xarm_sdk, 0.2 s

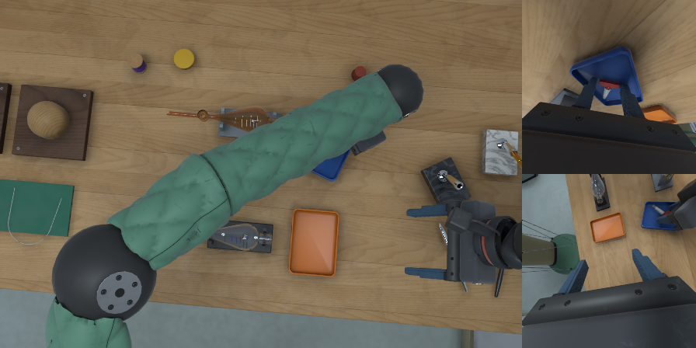R 750 -134 190, -16 53 -83, 98 17 -8, 80. L 908 21 21, -28 30 -91, -74 -67 0, 43. Camera 710 105 971, 10 3 -99, 26 -97 0
right.set_servo_cartesian([749.7, -133.9, 189.8, -174.3, -33.2, 96.9])
right.set_gripper_position(614)
left.set_servo_cartesian([908.1, 20.5, 21.0, 179.7, 24.1, -48.2])
left.set_gripper_position(332)

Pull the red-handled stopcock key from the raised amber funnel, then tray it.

right.set_servo_cartesian([749.8, -133.9, 189.7, -174.3, -33.2, 96.8])
left.set_servo_cartesian([908.1, 20.3, 25.4, 179.7, 24.0, -48.2])
left.set_gripper_position(379)
